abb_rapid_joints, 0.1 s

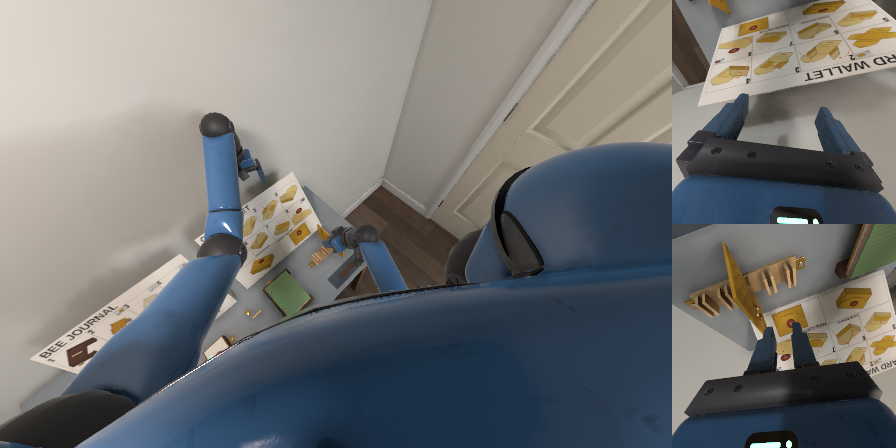R joints -1 -19 112 26 -66 -25, 416 -123 155, 45 41 -80, -40 89 23, 24. L joints -14 43 71 0 -114 14, 642 81 337, 0 0 -100, 0 100 0, 94. Torso joints 845. Base. Camera 90 -23 951, 43 -17 -89, -37 -93 0
T_ROB_R: MoveAbsJ [-0.5,-19.1,111.9,26.2,-65.7,-24.6], vmax, fine, tool0;
T_ROB_R: g_MoveTo 24.4;
T_ROB_L: MoveAbsJ [-13.5,42.6,71.1,0.0,-113.7,13.5], vmax, fine, tool0;
T_ROB_L: g_MoveTo 94.0;
Set_torso [845.0];
Set_base [0.0,0.0,0.0];

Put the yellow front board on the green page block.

T_ROB_R: MoveAbsJ [-2.7,-18.6,112.4,17.2,-62.8,-23.9], vmax, fine, tool0;
Set_base [0.1,0.0,0.0];
